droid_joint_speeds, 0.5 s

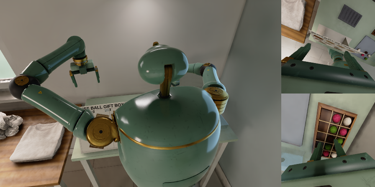R joints 91 39 -109 63 -105 83 -109, 566 -340 122, 1 1 -100, 95 31 1, 38. L joints 137 51 -112 101 159 -121 88, 425 278 433, 0 0 -100, 0 -100 0, 110. Torso joints 416. Base. Camera -351 207 891, 76 -23 -61, -31 -95 -3

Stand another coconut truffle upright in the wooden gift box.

[0.00, 0.01, 0.00, 0.02, 0.00, 0.00, 0.01, 0.65, 0.01, 0.00, 0.00, 0.01, 0.00, 0.00, 0.01, 0.00, 0.000, 0.108, 0.169, -0.365]
